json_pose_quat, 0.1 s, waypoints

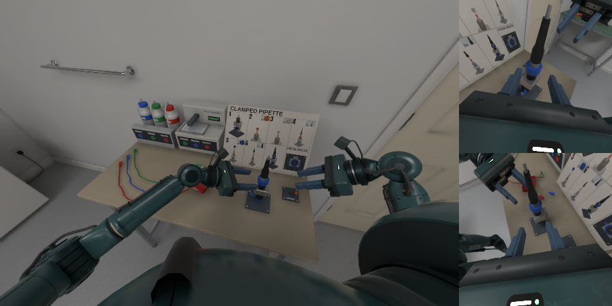R 339 -307 219, 48 59 -64, 78 -63 0, 42. L 409 -171 176, 0 -92 -39, -100 1 -1, 54. Base. Camera 110 -21 599, 71 -18 -68, -25 -97 0
{"right": {"position": [0.339, -0.307, 0.219], "rotation": [0.181, -0.819, -0.389, -0.381], "gripper": 0.042}, "left": {"position": [0.409, -0.171, 0.176], "rotation": [0.388, 0.587, -0.594, 0.390], "gripper": 0.054}, "base": [0.000, 0.000, 0.000]}

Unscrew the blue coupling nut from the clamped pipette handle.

{"right": {"position": [0.340, -0.307, 0.218]}, "left": {"position": [0.409, -0.187, 0.168], "rotation": [0.386, 0.589, -0.593, 0.391]}}
